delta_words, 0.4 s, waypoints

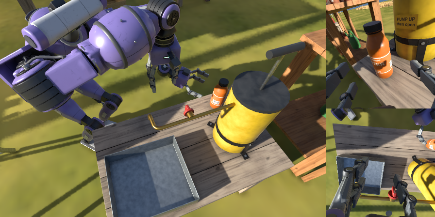R -1 494 482, 0 100 0, 98 0 22, 68. L 227 781 705, 91 29 -29, -30 0 -95, 128. Camera 903, 0 81 58, 100 0 0

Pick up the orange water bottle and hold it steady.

R right 0 tipaway 0 L right 8 down 3 near 3 tipaway 0 close 22
